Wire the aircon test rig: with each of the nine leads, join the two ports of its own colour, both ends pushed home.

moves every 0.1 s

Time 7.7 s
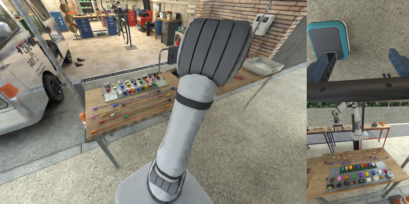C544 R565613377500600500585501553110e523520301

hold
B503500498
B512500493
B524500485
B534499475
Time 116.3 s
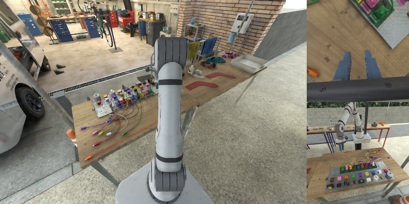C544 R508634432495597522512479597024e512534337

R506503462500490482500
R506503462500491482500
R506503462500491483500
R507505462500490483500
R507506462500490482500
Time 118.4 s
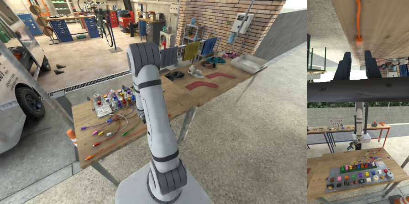C544 R522665389566562542446501584024e491538340

R505504504500501500500
R510508508
R515513511500501500500
R515514512501501500500
R514514511
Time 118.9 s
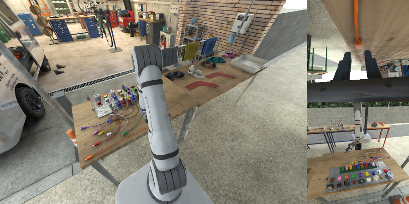C544 R527669393567562541447500585024e494542346

R511512509
R507509505
R504507503
R502504501
hold
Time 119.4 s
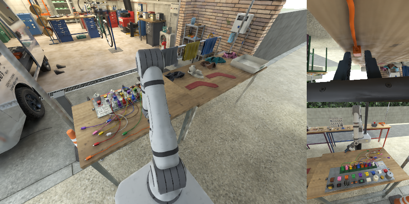C544 R530674396567562542447500585024e496547350

hold
R500500500500500500476
R500500500
hold
hold
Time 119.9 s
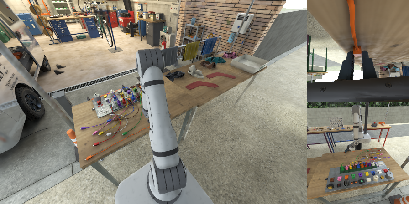C544 R531674396567562542447500585013e496547350

hold
hold
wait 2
R500490502
R498480504500501501500
R495469505501504506500
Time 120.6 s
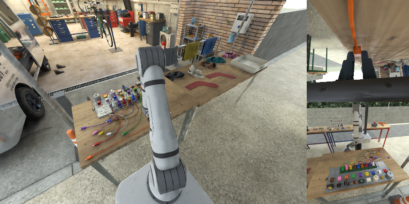C544 R530669397567562541448499585013e497544347

R492464507501507512500
R489460510501509516500
R486460511501510517500
R481461513501510518500
R477463514501510518500
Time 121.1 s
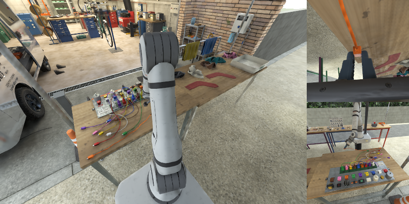C544 R523649402552579532465485592013e502529328

R472466516501510518500
R468470517501510517500
R464474518501510517500
R461478518501510517500
R459483519501510518500
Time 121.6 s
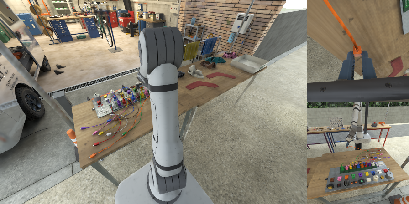C544 R505635411532591527488476596013e503526321

R457487519500510518500
R455490519501510518500
R454492519501511518500
R454495519501510518500
R454496519501510518500
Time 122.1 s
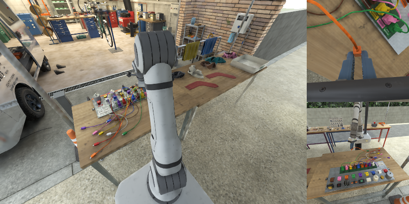C544 R484631420509596525511474596013e500528326

R454497519501510518500
R454497519501510518500
R454499520501510518500
R454502520501510518500
R456509518501510518500
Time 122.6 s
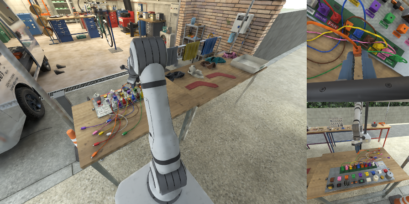C544 R458630431481594527537481591013e495533333

R460517517501510518500
R467527515501511518500
R474535512501511518500
R483541508501510517500
R491543505501509516500
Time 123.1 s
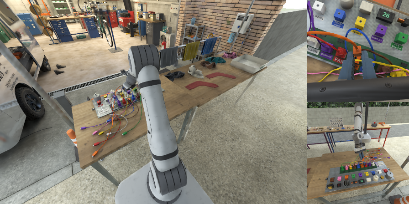C544 R444646437459584534556494583013e491541343

R497540502501508513500
R500534501501506509500
R500525500
R501518500500501502500
R500510499
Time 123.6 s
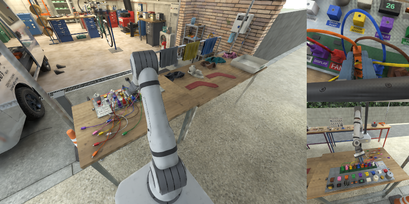C544 R443660438452579538562500578013e491548351

hold
hold
hold
R503503496
R507505492
R509505490
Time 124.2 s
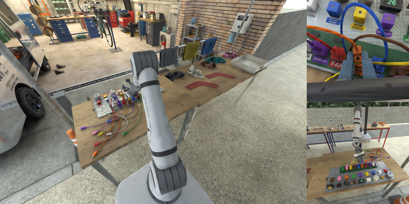C544 R444662436452579538562500578013e491548351

R508502492
R506501493
R505500495
hold
R500500501
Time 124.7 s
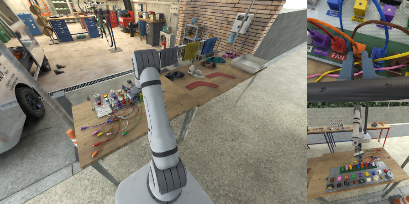C544 R447662433451579538562500578013e493547350

R496500503
R494500504
R494500501
R494499497
R496499494
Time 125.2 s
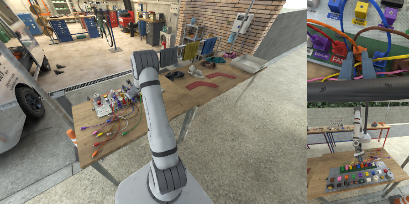C544 R445662434452579538562500579013e491548350

R497499493
R499500495
R499500498
R500500502
R501500505
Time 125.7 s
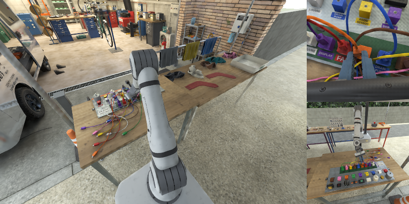C544 R444662432451579538562500579013e491547349

R503500507
R504500506
R503499504
R502499503
R501500501
